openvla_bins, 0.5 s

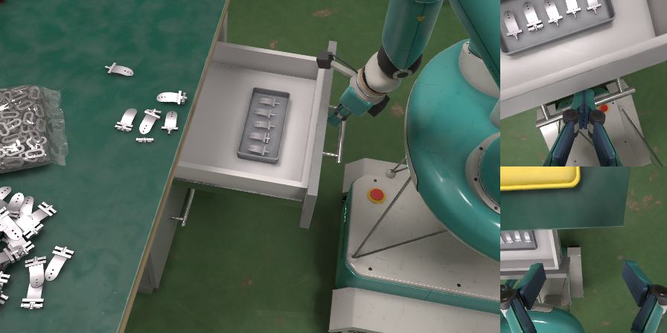R 43 -467 1154, -5 60 80, 18 -78 59, 96. L 172 -97 1140, -32 36 88, 52 -71 48, 0. Camera 914, 5 -60 -80

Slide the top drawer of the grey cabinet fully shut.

128 128 128 128 128 128 255 70 117 135 134 68 125 1
